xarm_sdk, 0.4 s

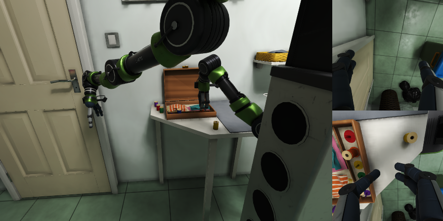R 462 81 888, 1 1 -100, -100 0 -1, 30, tips 0 -24 146, 12 22 146, -12 23 147. L 529 682 818, 0 0 -100, -100 0 0, 126, tips 0 75 145, 12 -74 147, -12 -74 147. Base. Camera -313 316 1200, 92 -5 -39, -7 -100 -4
right.set_servo_cartesian([462.0, 80.8, 888.5, -179.6, 0.4, -90.2])
right.set_gripper_position(199)
right.move_thumb(0.0, -24.1, 145.5)
right.move_index(11.5, 22.4, 146.3)
right.move_middle(-11.5, 22.6, 146.6)
left.set_servo_cartesian([529.2, 682.5, 818.1, 179.8, -0.2, -90.0])
left.set_gripper_position(850)
left.move_thumb(0.0, 75.2, 145.4)
left.move_index(11.5, -74.1, 146.5)
left.move_middle(-11.5, -74.1, 146.5)
base.move(0.0, 0.0, 0.0)

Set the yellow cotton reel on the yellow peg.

right.set_servo_cartesian([411.1, 32.8, 876.8, -179.9, 0.1, -90.3])
right.set_gripper_position(200)
right.move_thumb(0.0, -24.2, 145.5)
right.move_index(11.5, 22.6, 146.2)
right.move_middle(-11.5, 21.9, 146.6)
left.set_servo_cartesian([529.3, 682.5, 818.1, 179.8, -0.2, -90.0])
base.move(0.0, -0.1, 0.0)
